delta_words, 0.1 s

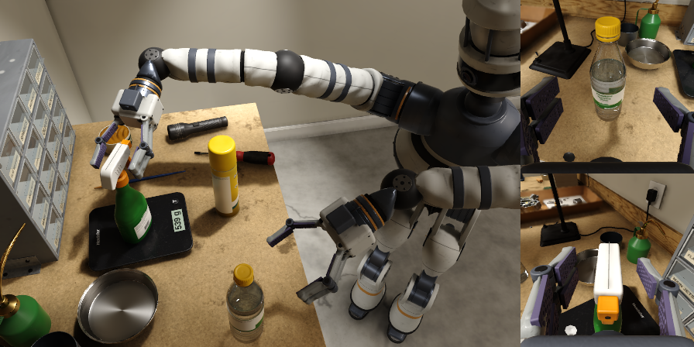R -271 585 553, -22 32 -92, -97 0 24, 70. L 44 641 364, -82 41 -40, -44 0 90, 104. Camera 811, 0 74 67, 100 0 0

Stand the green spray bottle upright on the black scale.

R right 1 up 1 away 2 tipaway 0 L right 0 tipaway 0
